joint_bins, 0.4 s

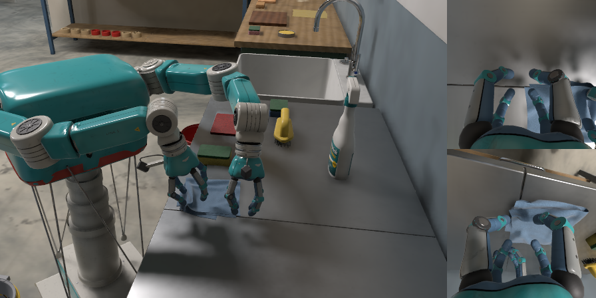R joints 103 10 -56 47 82 -88 -43, 569 86 51, 16 24 -96, -21 96 21, 53, tips 0 -33 123, 34 0 123, 0 33 123, -33 0 124. L joints 103 39 -83 49 -71 74 -57, 677 158 40, 24 -25 -94, 1 -97 26, 38, tips 0 26 123, 25 0 123, 0 -26 123, -26 0 123. Torso joints 296. Camera 1265 -362 653, -68 53 -50, 60 80 2

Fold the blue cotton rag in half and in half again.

129 126 128 125 128 129 127 103 128 129 128 127 128 128 128 127 128 129 128 128 128 128 128 128 128 128 128 78 128 128 128 128 128 128 128 128 128 128 128 128 128
